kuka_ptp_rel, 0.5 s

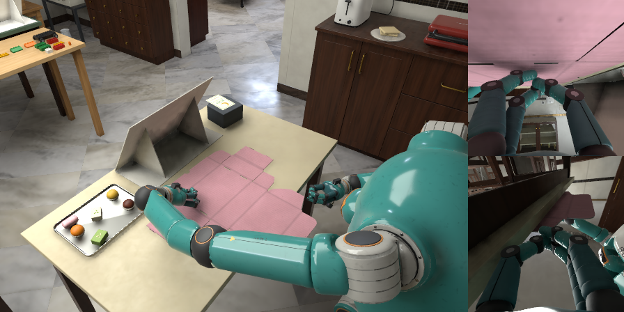R joints 7 43 -18 87 -20 66 -36, 348 -201 -17, 37 90 21, -93 36 8, 0, tips 0 0 141, 12 -3 143, -12 -3 143. L joints 85 35 -58 35 -53 66 -4, 667 76 24, 7 -79 -61, 100 2 8, 0, tips 0 -12 136, 12 -21 142, -12 4 142. Torso joints 414. Base. Camera 49 659 897, 46 -61 -64, -80 -60 1

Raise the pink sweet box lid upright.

R: PTP_REL {A1 2.41, A2 -7.51, A3 -6.69, A4 7.93, A5 -6.22, A6 -14.45, A7 -0.43}
L: PTP_REL {A1 -0.03, A2 0.14, A3 -0.03, A4 0.36, A5 -0.04, A6 -0.14, A7 0.19}
L: SET_thumb({thumb_x 0.0, thumb_y 0.2, thumb_z 1.2})
